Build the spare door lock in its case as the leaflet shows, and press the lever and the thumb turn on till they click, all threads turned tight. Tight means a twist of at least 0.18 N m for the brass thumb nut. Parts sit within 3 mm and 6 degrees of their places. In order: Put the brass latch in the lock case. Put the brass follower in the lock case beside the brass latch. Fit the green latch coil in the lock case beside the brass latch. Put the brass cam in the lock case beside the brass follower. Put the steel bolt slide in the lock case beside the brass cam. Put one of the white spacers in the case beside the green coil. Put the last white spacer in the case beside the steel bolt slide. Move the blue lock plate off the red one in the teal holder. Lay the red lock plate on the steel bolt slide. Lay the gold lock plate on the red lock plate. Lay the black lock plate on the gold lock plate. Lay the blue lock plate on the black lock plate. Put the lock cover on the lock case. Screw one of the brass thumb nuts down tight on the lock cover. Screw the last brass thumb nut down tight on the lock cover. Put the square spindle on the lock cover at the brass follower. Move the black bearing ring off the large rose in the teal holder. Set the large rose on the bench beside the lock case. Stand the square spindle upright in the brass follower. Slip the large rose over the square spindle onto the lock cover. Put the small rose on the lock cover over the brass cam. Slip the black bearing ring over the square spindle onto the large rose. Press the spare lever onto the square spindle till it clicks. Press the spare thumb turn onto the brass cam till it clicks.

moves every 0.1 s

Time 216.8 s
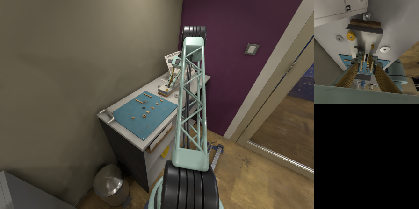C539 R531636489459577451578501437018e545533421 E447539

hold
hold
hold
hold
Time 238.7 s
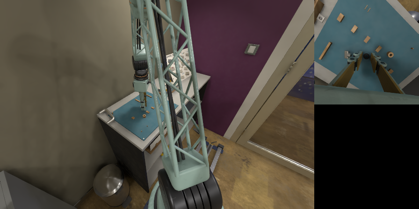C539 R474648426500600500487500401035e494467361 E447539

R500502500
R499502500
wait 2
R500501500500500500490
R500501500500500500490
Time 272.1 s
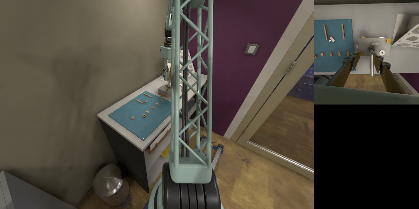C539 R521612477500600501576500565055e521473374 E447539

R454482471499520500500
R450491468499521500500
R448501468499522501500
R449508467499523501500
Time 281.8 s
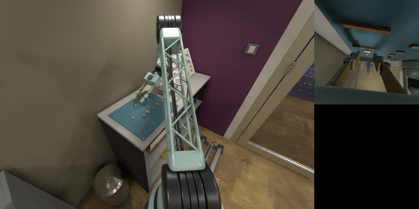C539 R464644443447548430580500439055e513522417 E447539

R496503495500500500489
R492506491
R490508489
R492507489
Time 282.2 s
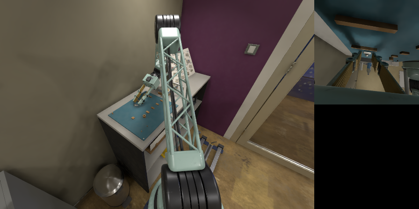C539 R461647439447548430580500439044e511522417 E447539

R494505492
R497503495
R498502497
R499501498
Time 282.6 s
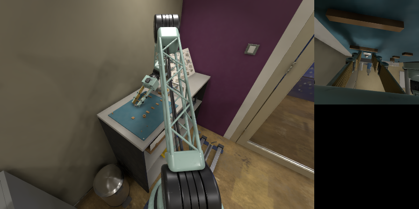C539 R459648437447548430580500439044e510521416 E447539

hold
R500500500
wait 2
R500500500500500500485
hold
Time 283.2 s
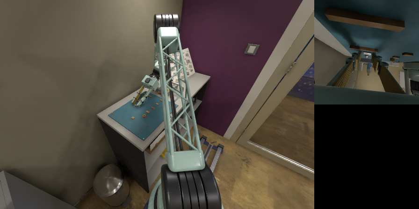C539 R459648437447548430580500439044e510521416 E447539

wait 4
R500500500500500500494
hold
hold
R500494500501500499500
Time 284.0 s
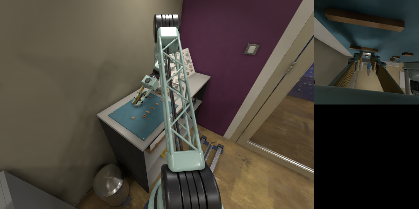C539 R459648437447548430580500439033e510521416 E447539

R500487500504501497500
R500486501510502492500
R501489501516503487500
R502489502520503484500
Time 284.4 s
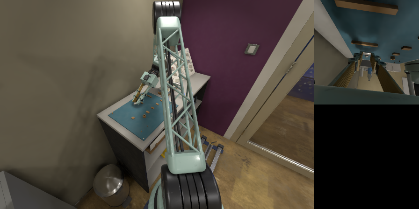C539 R459644437450561439577500437033e508507407 E447539

R504489503521503483500
R505490504522503482500
R506490504523503479500
R507490505524504477500
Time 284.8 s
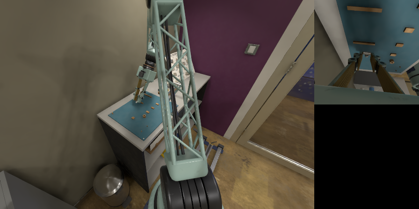C539 R461640439466587464574501433033e502484385 E447539

R508492507524504477500
R509494507522503477500
R508495507520503479500
R506497507518503481500
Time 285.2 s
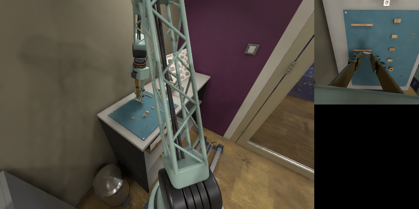C539 R465637442495600495570500428033e493469365 E447539

R506499506516503483500
R506501505514503484500
R506502505513503485500
R506503505513502485500
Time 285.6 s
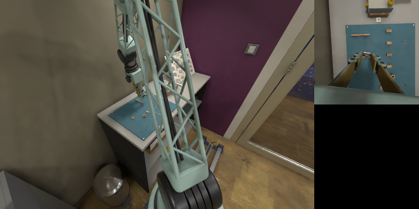C539 R468637444517597516567501425033e484467358 E447539

R505505504512502485500
R505506504512503484500
R505506504513503484500
R504507504514503483500
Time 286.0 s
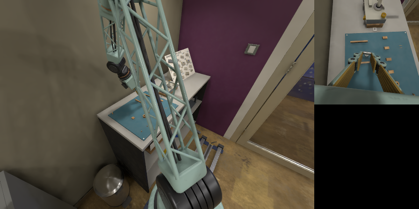C539 R470639445537587531564500423033e473470358 E447539

R503509503515503482500
R501511503512503485500
R500511501507502491500
R500509500502500496500
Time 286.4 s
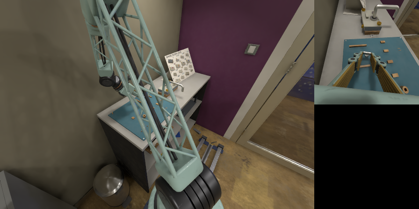C539 R471643446554572542561501421033e459479362 E447539

R501507500
hold
hold
hold
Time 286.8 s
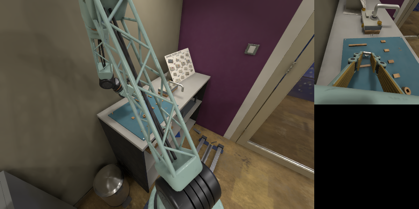C539 R471645446555572543561500421033e457481364 E447539

hold
hold
R500502501
R500504501
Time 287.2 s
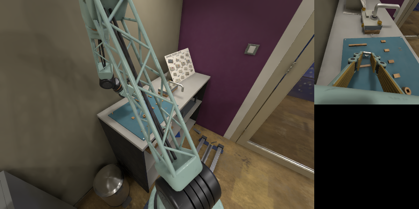C539 R471645447555572542561500421033e457481364 E447539

R500506500
R500506499
R500505500
R500505500
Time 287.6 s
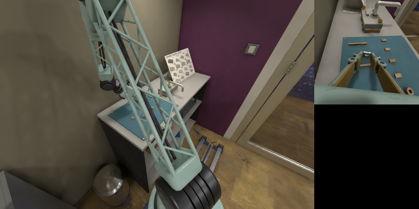C539 R471648446555572543561500421033e456482365 E447539

R500505500
R500500500
hold
hold
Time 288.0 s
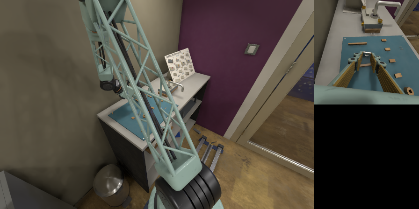C539 R471648446555572543561500421033e456483365 E447539

hold
hold
hold
R500500500500500500522
hold
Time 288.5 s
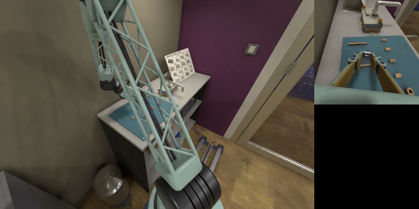C539 R471648446555572543561500421033e456482365 E447539

hold
hold
hold
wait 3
R499499499
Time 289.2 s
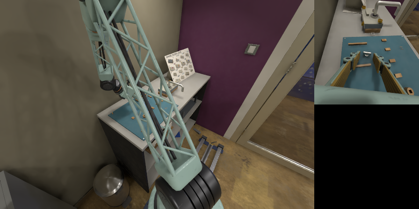C539 R471648446555572543561500421055e456482365 E447539

R495495497500499500500
R493491495499496502500
R493490495496488504500
R495490496493481506500
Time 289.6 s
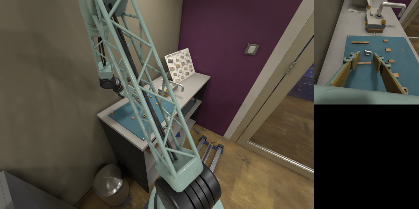C539 R468645445549574545568500427055e459478361 E447539

R496490497491478508500
R498490497490477508500
R500490499489477507500
R500491500490478506500
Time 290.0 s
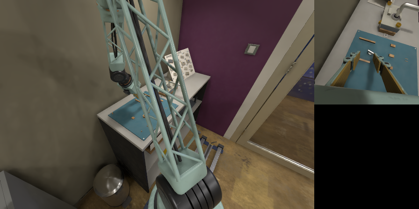C539 R467640444526584547588499453055e475467353 E447539

R501493501491482505500
R502495501493486503500
R502496502494488503500
R502496502494489502500
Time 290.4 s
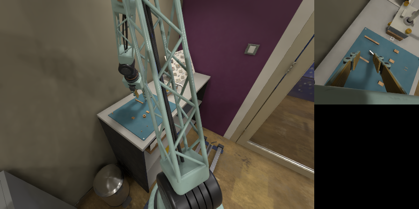C539 R468637444510590541597500477055e485463350 E447539

R502496502495490501500
R502498502495491501500
R503497501495491501500
R502497502496491501500
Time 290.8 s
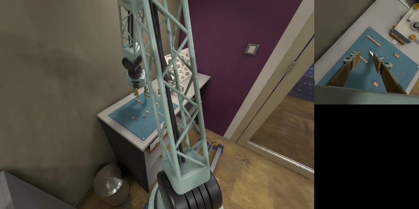C539 R469636445504593536600500491055e490461350 E447539

R501497502496491501500
R503498502495490500500
R503498502495489500500
R502497502495489500500
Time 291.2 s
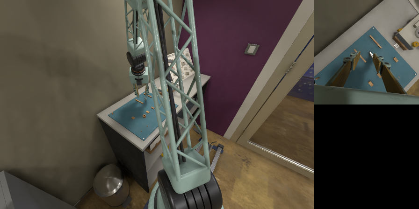C539 R470635446499596529600500506055e494461352 E447539

R503497502494490500500
R503498503494488499500
R505498503492484498500
R506497504491480498500
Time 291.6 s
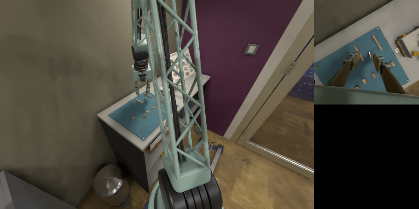C539 R472633447495598518596499527055e497463355 E447539

R507497506490478497500
R509498506489477495500
R508500506491480495500
R506503505493484496500
